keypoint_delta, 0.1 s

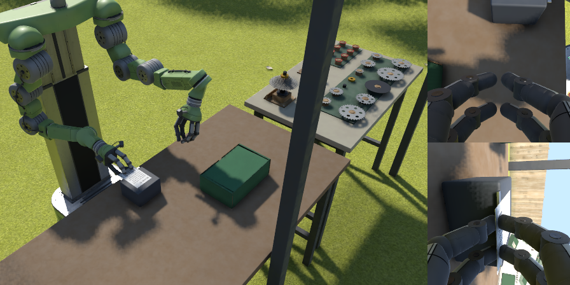R -342 1145 1227, 75 21 -62, 16 -98 -13, 0, tips 18 -6 146, 18 6 146, -18 6 146, -18 -6 146. L -112 1055 1324, -27 91 -33, -77 0 63, 4, tips 19 10 147, 18 -10 146, -18 -9 146, -18 10 146. Base. Camera 2002, 1 63 78, 100 -1 0

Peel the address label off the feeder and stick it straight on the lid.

R504473497493521502495522500t500509495i500485493m500484492r500515492 L500500500500500500500500500i500500500m500500500r500500500 B500500500
